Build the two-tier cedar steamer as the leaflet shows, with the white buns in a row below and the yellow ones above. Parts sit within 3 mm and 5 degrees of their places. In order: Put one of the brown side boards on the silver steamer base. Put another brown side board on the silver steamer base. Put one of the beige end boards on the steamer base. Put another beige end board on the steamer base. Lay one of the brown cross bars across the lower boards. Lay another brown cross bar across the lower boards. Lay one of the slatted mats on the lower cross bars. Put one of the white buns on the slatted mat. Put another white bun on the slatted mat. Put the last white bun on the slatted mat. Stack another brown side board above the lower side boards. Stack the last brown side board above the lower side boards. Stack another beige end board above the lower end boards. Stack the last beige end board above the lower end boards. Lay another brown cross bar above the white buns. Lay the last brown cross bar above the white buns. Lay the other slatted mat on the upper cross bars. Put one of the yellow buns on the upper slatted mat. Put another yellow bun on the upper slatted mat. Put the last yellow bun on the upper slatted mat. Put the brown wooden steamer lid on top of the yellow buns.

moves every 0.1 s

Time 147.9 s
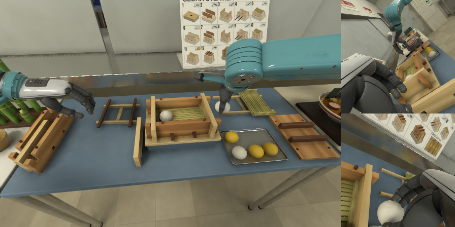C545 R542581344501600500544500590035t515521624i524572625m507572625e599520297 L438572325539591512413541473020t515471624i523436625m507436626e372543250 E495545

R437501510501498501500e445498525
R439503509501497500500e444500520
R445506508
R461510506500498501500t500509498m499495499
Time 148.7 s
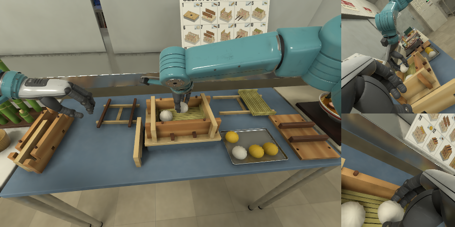C545 R510587349500600500541500591034t515522624i524571625m506571625e569523307 L438572325539591512413541473020t515471624i523436625m507436626e372543250 E495545

hold
hold
R500511500
R500521500
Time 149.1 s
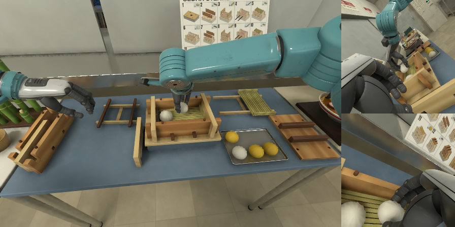C545 R510588349500600500541500591034t515523624i524571625m506571625e569524307 L438572325539591512413541473020t515471624i523436625m507436626e372543250 E495545

R500524500
R500519501
R500511500
hold
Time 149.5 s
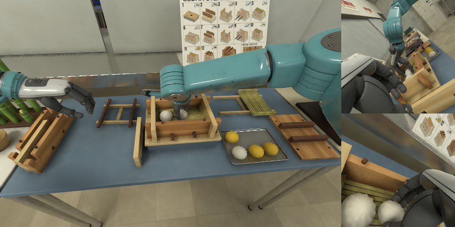C545 R510596349500600500541500591033t515523624i524571625m506571625e568529308 L438572325539591512413541473020t515471624i523436625m507436626e372543250 E495545

hold
hold
R500501500t500503500i500498500m500497500
Rt500499500i500499500m500499500
Ri500501500m500501500
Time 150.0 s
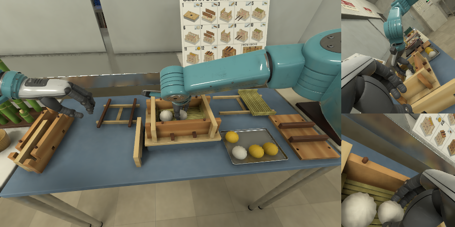C545 R510597349500600500541500591034t515522624i524571625m506571626e569529308 L438572325539591512413541473020t515471624i523436625m507436626e372543250 E495545

R500498500t500499500i500502500m500502500
R500486500t500499500i500503500m500503500e501489498
R502471499500498500500t500498500i500503500m500503500e506482496
R510460495500492500500t500494500i500506500m500507500e520476492
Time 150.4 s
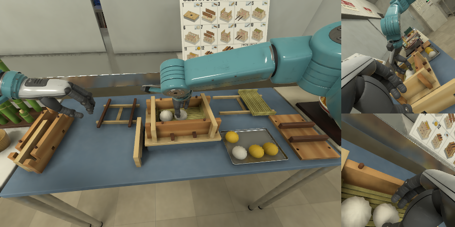C545 R510591349500600500540500592039t515520624i524574625m506574626e570525307 L438572325539591512413541473020t515471624i523436625m507436626e372543250 E495545

R520457490500485500500t500494500i500506500e537475487
R528471485499478500500i500504500e550483483
R534489482499474500500
R537499481500472500500
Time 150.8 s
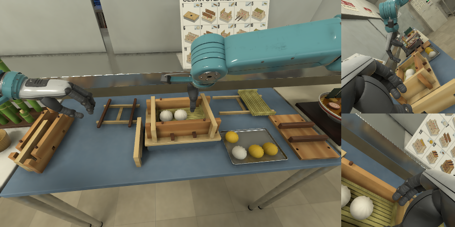C545 R521579343500600500511500599050t515515624i524579625m506580626e589518301 L438572325539591512413541473020t515471624i523436625m507436626e372543250 E495545

R537500481500471500500
R537500481499471500500
R537500481499471500500
R537500481499471500500
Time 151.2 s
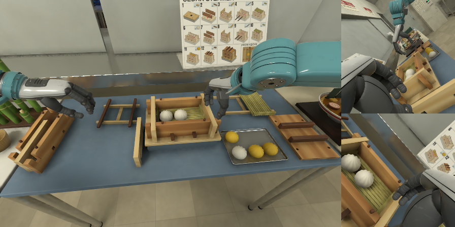C545 R537579335500600500468500595050t515514624i524579625m506580626e614524286 L438572325539591512413541473020t515471624i523436625m507436626e372543250 E495545

R537500481500472500500
R537500481500471500500
R537501481499471499500
R536506482499471499500
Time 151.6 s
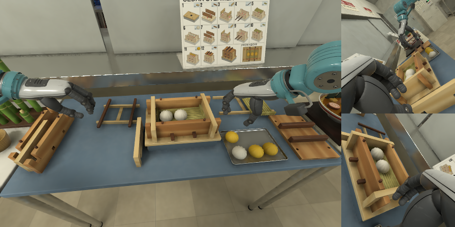C545 R553579327500600501432499573051t515514624i524579625m506580626e629532267 L438572325539591512413541473020t515471624i523436625m507436626e372543250 E495545

R535513482499472500500
R526529487500479500500
R515544493500488499500
R507551497499495499500
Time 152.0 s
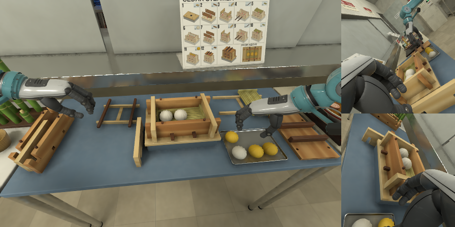C545 R564590321500600501413499550051t515514624i524579625m506580626e634538258 L438572325539591512413541473020t515471624i523436625m507436626e372543250 E495545

R502550499e499506505
R500540499e498502507
R500528500
R500515500
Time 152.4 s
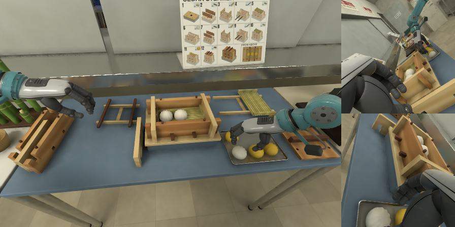C545 R565607321500600500413500549051t515514624i524579625m506580626e633540260 L438572325539591512413541473020t515471624i523436625m507436626e372543250 E495545

hold
hold
hold
hold
R500506500t500498500i500502500m500502499
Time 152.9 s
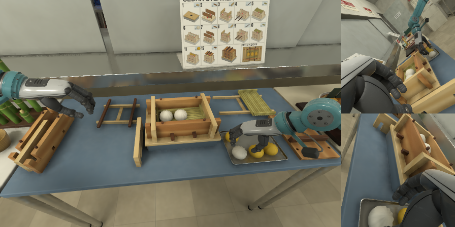C545 R565609321500600500413500549051t515514624i524579625m506580626e633540260 L438572325539591512413541473020t515471624i523436625m507436626e372543250 E495545

R500513500
R500520500t500498500
R500522500
R500515500
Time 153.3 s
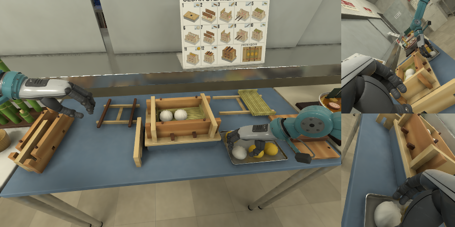C545 R565616321500600500413500549054t515512624i524581625m506582625e632541262 L438572325539591512413541473020t515471624i523436625m507436626e372543250 E495545

hold
hold
hold
R500500500t500506500i500495500m500495500
hold
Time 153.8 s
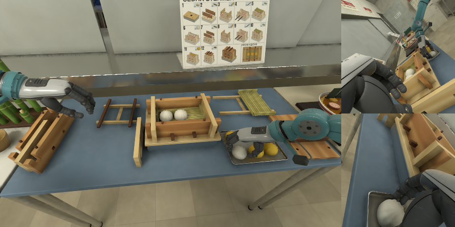C545 R565617321500600500413500549053t515513624i524580625m506581625e632542263 L438572325539591512413541473020t515471624i523436625m507436626e372543250 E495545

Ri500495500
Rt500504500i500495500m500496500
Rt500504500i500495500m500496500
Rt500499500i500499500m500496500
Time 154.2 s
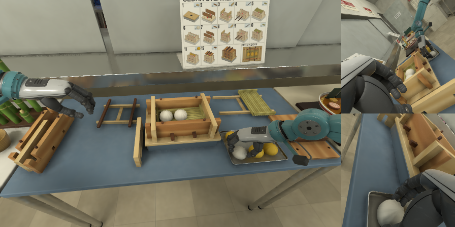C545 R565617321500600500413500549041t515518624i524574626m506575625e632542263 L438572325539591512413541473020t515471624i523436625m507436626e372543250 E495545

Ri500501500m500496500
Rt500503500i499498500m501500500
Rt501509499i499495499m500499500
Rt501510498
R500493500t501509499i500495499m500497499
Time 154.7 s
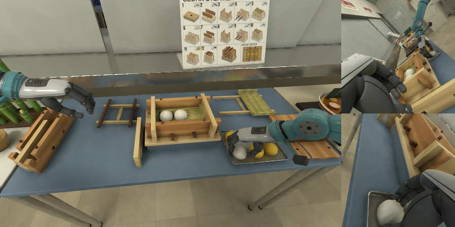C545 R565617321500600500413500549039t515520624i524574625m506574625e632542263 L438572325539591512413541473020t515471624i523436625m507436626e372543250 E495545

R500481500t500508499m500496499
R500467500t500507499i500494499
R499456500
R497450502
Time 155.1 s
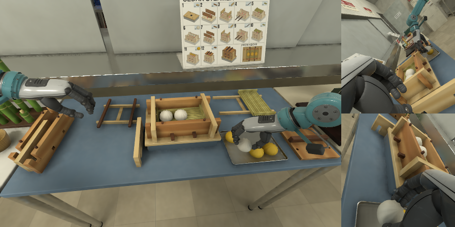C545 R565602321500600500413500549037t515520624i524573625m506573625e633540259 L438572325539591512413541473020t515471624i523436625m507436626e372543250 E495545

R493448505500501500500
R483453513500503500500e494485516
R470463522500505500500e485479533
R459474530500507500500
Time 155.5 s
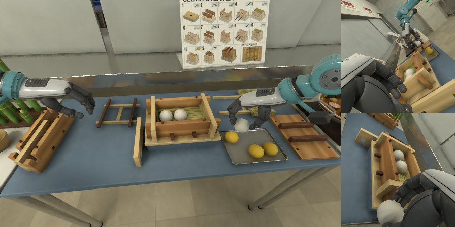C545 R555584328500600500415500553037t515521624i524572625m506573625e630533265 L438572325539591512413541473020t515471624i523436625m507436626e372543250 E495545

R454483534500509500500
R452487536500509500500
R451488536500509500500
R454496534501509500500e458485539
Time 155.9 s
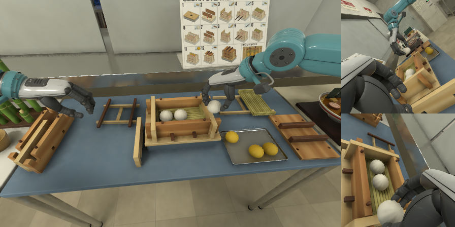C545 R537578341501600499422501563036t515521624i524572625m506572625e615525285 L438572325539591512413541473020t515471624i523436625m507436626e372543250 E495545

R459509530501508500500t501507499m500497499e461491532
R470519522501506501500
R485523511
R496519504
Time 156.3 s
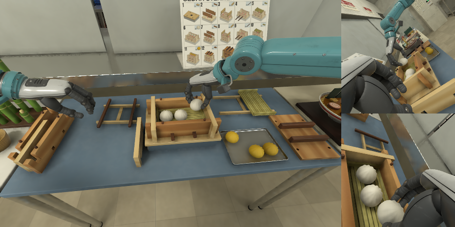C545 R524585350500600500428500569035t515521624i524572625m507572625e603524295 L438572325539591512413541473020t515471624i523436625m507436626e372543250 E495545

hold
R501503500
hold
hold
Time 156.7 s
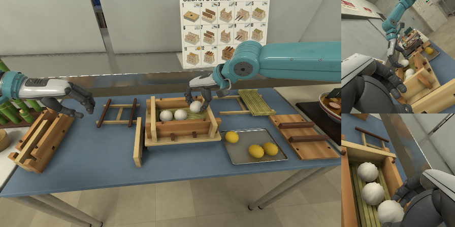C545 R524587350500600500428500569035t515522624i524572625m507572625e603526296 L438572325539591512413541473020t515471624i523436625m507436626e372543250 E495545

R500500500
R500501500
R500511500
R500521500
R500523501
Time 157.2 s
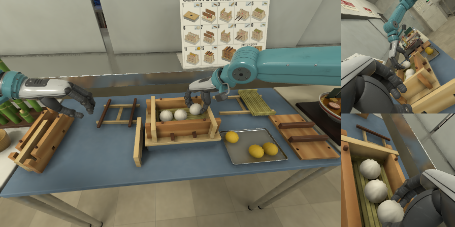C545 R524591350500600500428500569035t515522624i524572625m507572624e602528296 L438572325539591512413541473020t515471624i523436625m507436626e372543250 E495545

R500519501
R500511500
hold
hold
